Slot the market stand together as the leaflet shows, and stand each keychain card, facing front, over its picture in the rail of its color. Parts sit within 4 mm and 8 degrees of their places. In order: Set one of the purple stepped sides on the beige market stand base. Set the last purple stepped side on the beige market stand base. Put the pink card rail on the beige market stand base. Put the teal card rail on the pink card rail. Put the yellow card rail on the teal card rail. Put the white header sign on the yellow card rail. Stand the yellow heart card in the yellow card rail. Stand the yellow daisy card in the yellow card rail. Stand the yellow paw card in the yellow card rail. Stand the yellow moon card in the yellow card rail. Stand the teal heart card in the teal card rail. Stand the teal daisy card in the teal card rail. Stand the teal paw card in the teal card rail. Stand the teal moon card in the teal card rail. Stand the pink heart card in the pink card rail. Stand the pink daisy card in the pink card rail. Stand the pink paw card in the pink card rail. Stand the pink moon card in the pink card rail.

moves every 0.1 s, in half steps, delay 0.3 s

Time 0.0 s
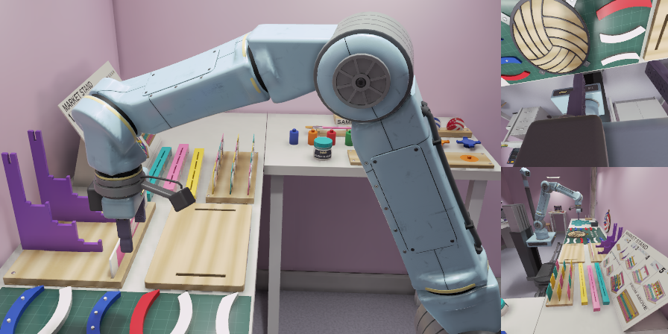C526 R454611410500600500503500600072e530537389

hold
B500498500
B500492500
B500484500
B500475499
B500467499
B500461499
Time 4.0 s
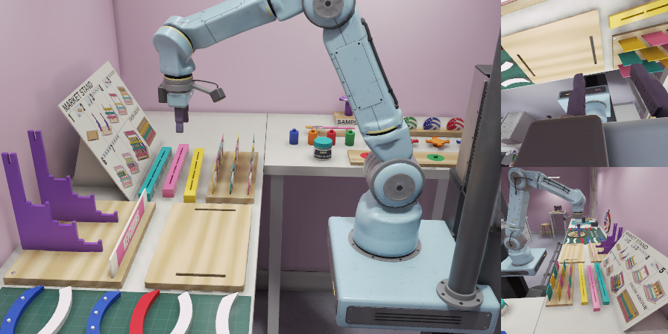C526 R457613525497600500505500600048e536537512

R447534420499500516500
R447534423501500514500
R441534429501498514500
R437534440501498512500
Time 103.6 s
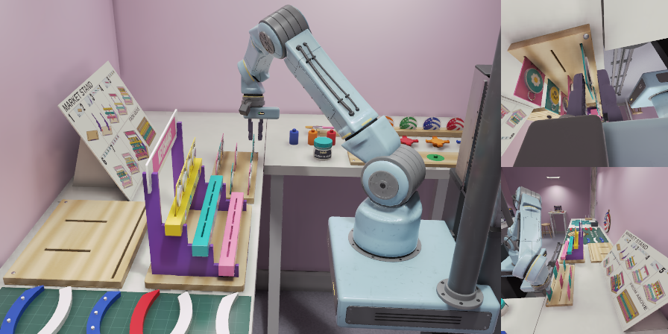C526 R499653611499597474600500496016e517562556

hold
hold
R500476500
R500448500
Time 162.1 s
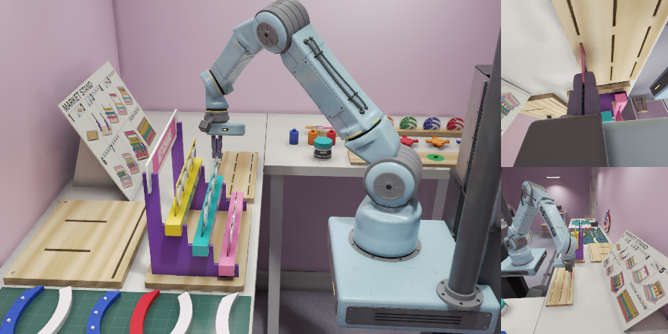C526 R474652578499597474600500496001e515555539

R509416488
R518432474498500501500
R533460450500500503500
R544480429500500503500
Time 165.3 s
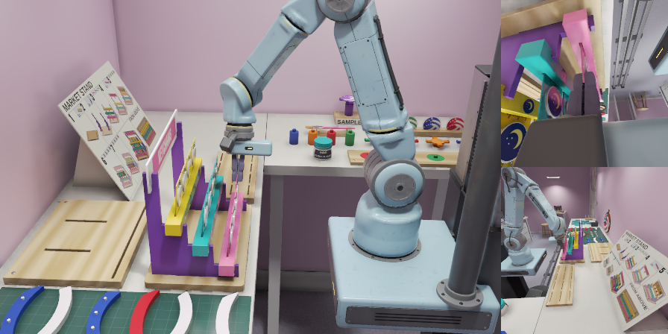C526 R490642524496596474600503496001e544534513

hold
hold
R497478502
R494454505500500500534
R496430508
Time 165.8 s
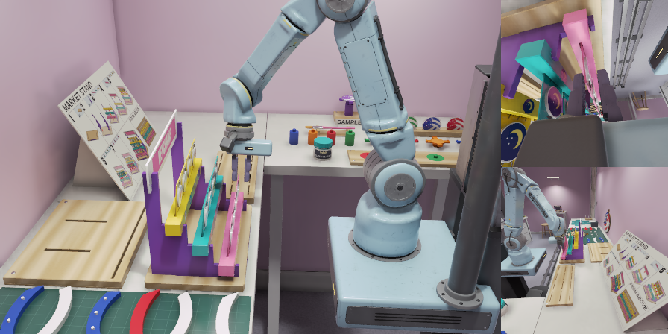C526 R490642524496596474600503496016e544534513

R501414512
R508404511
R512402509
R513402508
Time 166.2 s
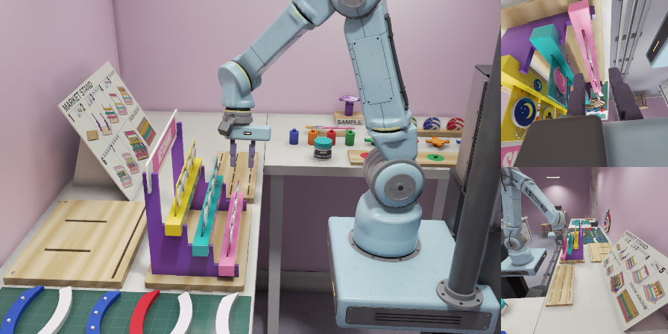C526 R489630526496596474600503496036e550532513

R516402508
R515406506
R514414505
R511434504
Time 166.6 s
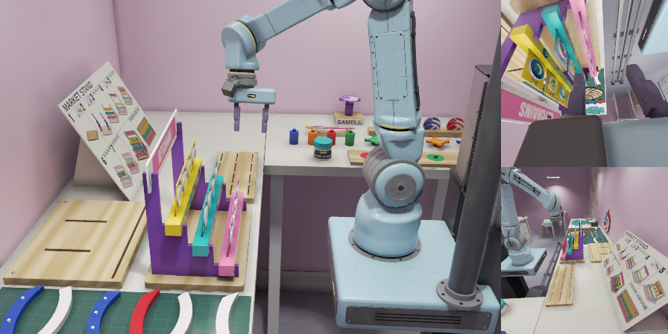C526 R492609528495596474600504496050e564529513

R507454502
R501478502
R500492500
R500500500
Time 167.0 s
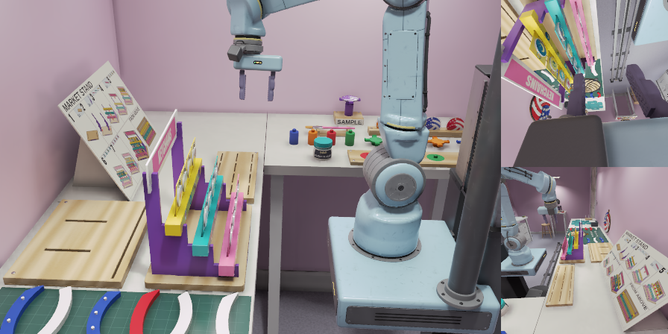C526 R495592529495596474600504496050e572528514

hold
hold
hold
hold
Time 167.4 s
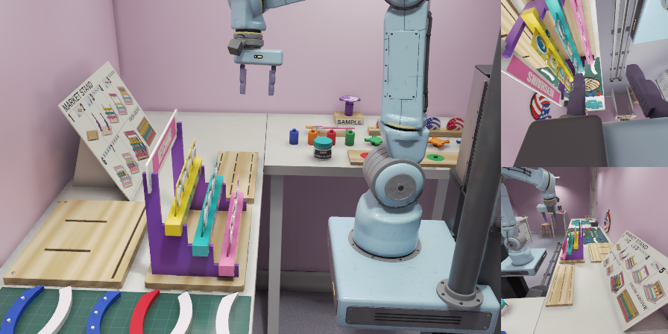C526 R495590529496596474600504496050e573528514

hold
hold
hold
hold
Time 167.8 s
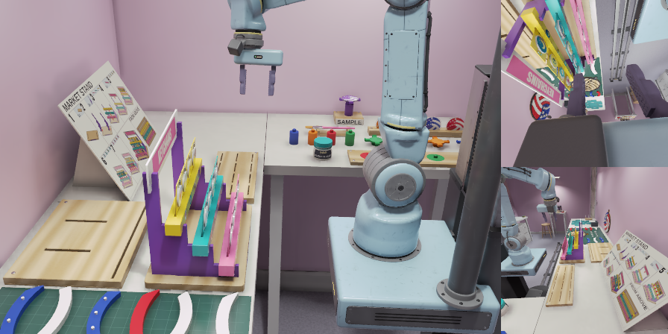C526 R495590529496596474600503496050e573528514

hold
hold
hold
hold
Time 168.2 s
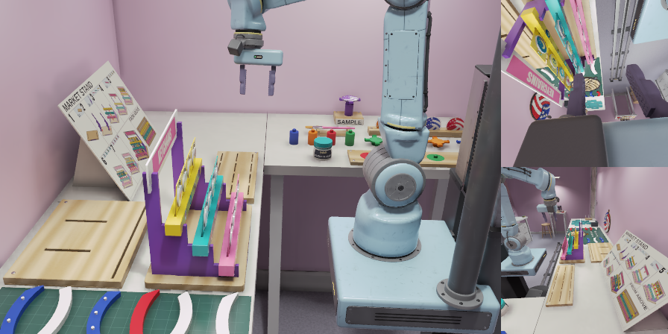C526 R495590529496596474600503496050e573528514

done
